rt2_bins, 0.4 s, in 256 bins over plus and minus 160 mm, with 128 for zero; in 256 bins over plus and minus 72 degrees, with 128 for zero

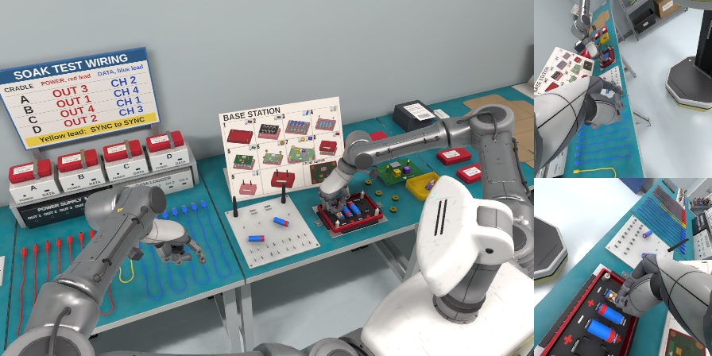R 593 -248 41, -4 -22 -97, 19 96 -23, 0, tips 18 44 131, 18 55 132, 7 48 76, -11 44 67. L 512 322 231, 0 14 -99, -6 99 14, 0, tips 27 -85 102, 31 -119 131, 6 -44 70, -11 -41 63. Base. Camera -113 455 998, 65 -40 -65, -54 -84 -1

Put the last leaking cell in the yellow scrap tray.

0 128 128 142 128 128 128 255 127 116 134 126 142 135 128 127 132 128 128 132 128 128 128 128 128 128 255 128 128 128 128 128 128 128 128 128 128 128 128 128 128 128
